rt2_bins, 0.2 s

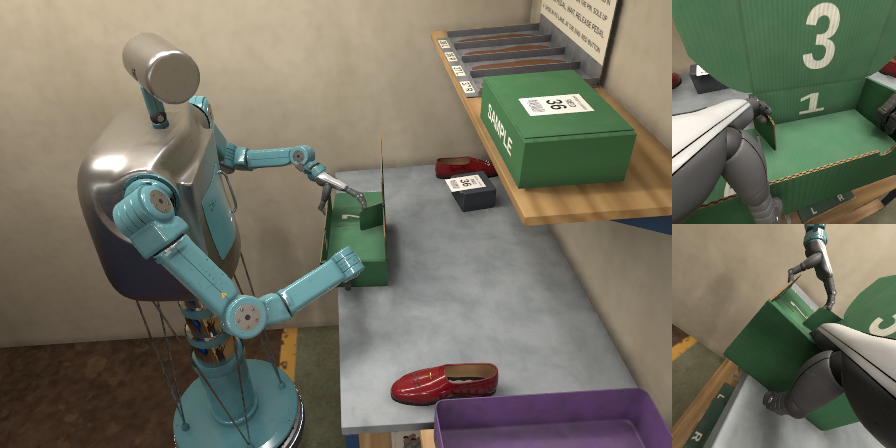R 448 -36 876, 2 16 -99, 9 98 16, 30, tips 15 24 124, 21 69 126, 4 68 126. L 425 221 926, -2 -64 -77, -100 2 0, 96, tips -16 -7 110, 22 -132 105, 4 -129 108. Base. Camera 485 -1147 1901, -4 80 -60, 100 -1 -8

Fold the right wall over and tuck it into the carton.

0 128 128 128 126 129 128 201 128 130 128 128 126 128 128 126 128 128 128 128 128 128 128 0 128 131 128 133 127 128 126 126 128 128 128 128
